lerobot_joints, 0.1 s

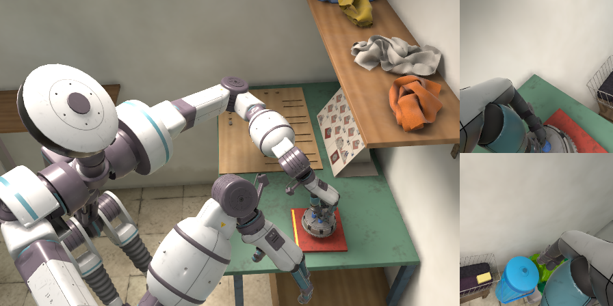R joints 108 14 -58 105 52 -114 70, 686 100 458, 0 1 -100, 100 0 0, 119, tips 21 -14 152, 30 130 154, 6 130 155. L joints -6 73 23 123 43 -69 58, 556 549 129, 0 0 -100, -89 -45 0, 0, tips 14 -49 154, 31 -68 156, 9 -55 88. Torso joints 473. Base. Camera 959 -336 1351, -50 52 -69, 75 66 -4
{"right_j1.pos": 108.4, "right_j2.pos": 14.4, "right_j3.pos": -58.2, "right_j4.pos": 104.8, "right_j5.pos": 51.7, "right_j6.pos": -113.6, "right_j7.pos": 70.2, "right_grip.pos": 100, "right_thumb_x.pos": 21.3, "right_thumb_y.pos": -13.6, "right_thumb_z.pos": 151.9, "right_index_x.pos": 29.9, "right_index_y.pos": 129.6, "right_index_z.pos": 153.6, "right_middle_x.pos": 5.8, "right_middle_y.pos": 130.3, "right_middle_z.pos": 154.5, "left_j1.pos": -6.3, "left_j2.pos": 73.4, "left_j3.pos": 22.6, "left_j4.pos": 122.9, "left_j5.pos": 42.6, "left_j6.pos": -68.9, "left_j7.pos": 58.1, "left_grip.pos": 0, "left_thumb_x.pos": 14.0, "left_thumb_y.pos": -48.8, "left_thumb_z.pos": 153.5, "left_index_x.pos": 31.3, "left_index_y.pos": -67.6, "left_index_z.pos": 155.5, "left_middle_x.pos": 8.8, "left_middle_y.pos": -54.9, "left_middle_z.pos": 87.7, "t1.pos": 473.4, "forward.pos": 0.0, "left.pos": 0.0, "turn_left.pos": 0.0}

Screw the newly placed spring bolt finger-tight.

{"right_j1.pos": 108.4, "right_j2.pos": 14.3, "right_j3.pos": -58.2, "right_j4.pos": 104.7, "right_j5.pos": 51.7, "right_j6.pos": -113.6, "right_j7.pos": 70.2, "right_grip.pos": 100, "right_thumb_x.pos": 21.2, "right_thumb_y.pos": -13.5, "right_thumb_z.pos": 151.9, "right_index_x.pos": 30.0, "right_index_y.pos": 129.5, "right_index_z.pos": 153.6, "right_middle_x.pos": 5.7, "right_middle_y.pos": 130.2, "right_middle_z.pos": 154.5, "left_j1.pos": -6.3, "left_j2.pos": 73.4, "left_j3.pos": 22.4, "left_j4.pos": 122.8, "left_j5.pos": 42.6, "left_j6.pos": -68.8, "left_j7.pos": 58.1, "left_grip.pos": 0, "left_thumb_x.pos": 10.1, "left_thumb_y.pos": -50.3, "left_thumb_z.pos": 152.5, "left_index_x.pos": 35.2, "left_index_y.pos": -66.1, "left_index_z.pos": 154.5, "left_middle_x.pos": 8.8, "left_middle_y.pos": -54.9, "left_middle_z.pos": 87.4, "t1.pos": 473.3, "forward.pos": 0.0, "left.pos": 0.0, "turn_left.pos": 0.0}
